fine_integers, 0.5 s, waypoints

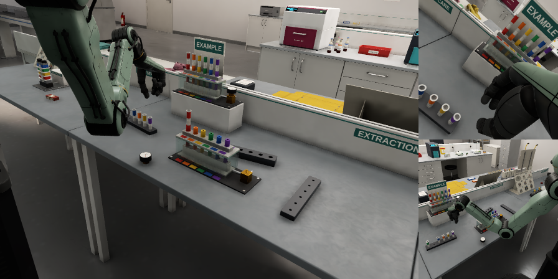R 524 429 194, 2 -1 -100, 98 20 1, 27, tips 19 33 148, 30 79 150, 8 79 149, -13 48 80. Base. Camera -93 -591 587, 61 65 -45, 75 -66 5
52413,42924,19392,19711,24174,-7,2658,1905,3345,14827,3036,7906,14979,822,7920,14927,-1327,4802,7981,0,0,0

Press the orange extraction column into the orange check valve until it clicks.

52176,53115,12218,19748,24361,52,2662,1900,3307,14814,3032,7901,14981,820,7927,14924,-1328,4792,7921,1,-1,2
